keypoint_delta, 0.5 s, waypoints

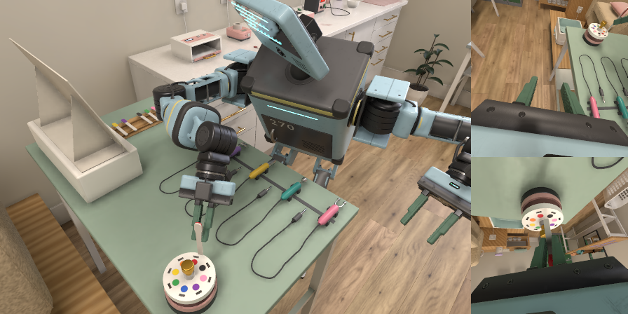R -74 544 401, -16 72 -67, 98 1 -21, 11. L 380 513 394, -62 65 -43, -56 0 83, 47. Base. Camera 685, 0 63 77, 100 0 0

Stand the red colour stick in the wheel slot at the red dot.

R493512503508502499487502503 L500500500 B500500500
